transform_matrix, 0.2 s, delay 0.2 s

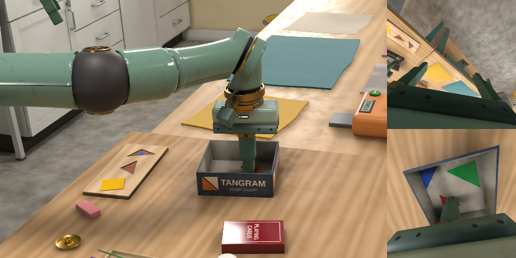R 652 -218 19, 1 1 -100, -91 42 -1, 0. L 356 171 255, 34 0 -94, 0 100 0, 110. Camera 359 -1218 558, 18 90 -40, 97 -23 -8
right matrix: -0.425 -0.905 0.010 0.652 -0.905 0.425 0.007 -0.218 -0.011 -0.006 -1.000 0.019; gripper: 0.000
left matrix: -0.939 -0.003 0.344 0.356 -0.003 1.000 0.001 0.171 -0.344 0.000 -0.939 0.255; gripper: 0.110

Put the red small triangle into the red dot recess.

right matrix: -0.259 -0.966 -0.015 0.654 -0.964 0.259 -0.055 -0.219 0.057 0.000 -0.998 0.028; gripper: 0.018
left matrix: -0.939 -0.003 0.344 0.357 -0.003 1.000 0.001 0.170 -0.344 0.000 -0.939 0.254
